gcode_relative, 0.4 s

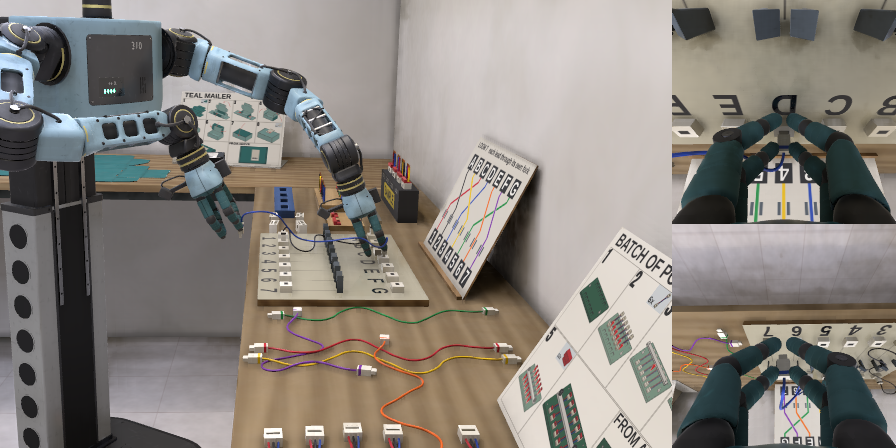R 439 -65 134, 39 25 -89, -54 84 0, 4, tips 19 -10 131, 19 10 131, -19 13 132, -19 -13 132. L 615 238 53, 32 21 -92, -54 84 1, 3, tips 18 10 131, 19 -10 131, -19 -13 132, -19 13 132. Base. Camera 1314 -1292 509, -45 86 -24, 88 47 3

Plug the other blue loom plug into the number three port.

T1 G91 G1 X0.0 Y0.0 Z0.0 A0.0 B0.0 C0.0 S3.8
T2 G91 G1 X-1.4 Y0.4 Z-1.6 A0.0 B0.0 C0.0 S3.6
